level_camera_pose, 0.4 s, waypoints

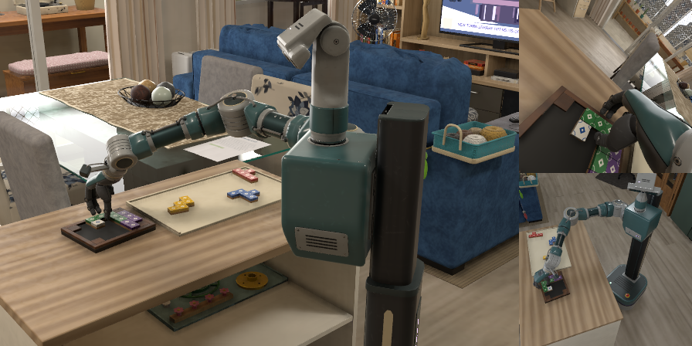R -441 752 1689, 2 100 1, -74 1 68, 35, tips 15 21 125, 24 71 125, 6 72 125, -10 41 62, -21 40 56. Base. Camera 788, 0 35 94, 100 0 0
R390688672502600501426501568035t500500500i500500500m500500500r500500500l500500500 B500500500

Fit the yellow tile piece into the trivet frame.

R390687672502600501426501568038t500497500i500503501m500503500r500500504l501499503
